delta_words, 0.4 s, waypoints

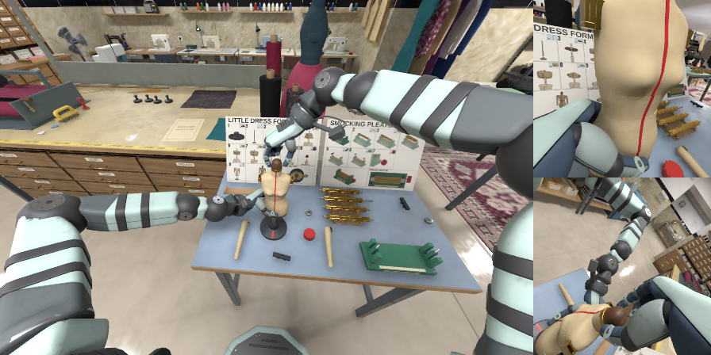R 29 294 353, -1 100 0, -99 -1 -11, 16, tips 14 20 105, 12 61 105, 5 37 58, -8 35 52. L 32 479 352, 83 53 -15, -18 1 -98, 54, tips 12 -9 105, 18 -77 107, 3 -75 106, -10 -74 102. Base. Head 5 44. Camera 620, 0 70 71, 100 0 0

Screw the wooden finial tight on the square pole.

R right 0 tipaway 0 close 10t483508500i516492500m500500500r500500500 L away 1 tipaway 0 close 15t500487499i500500500m500509499r501503500 B500500500
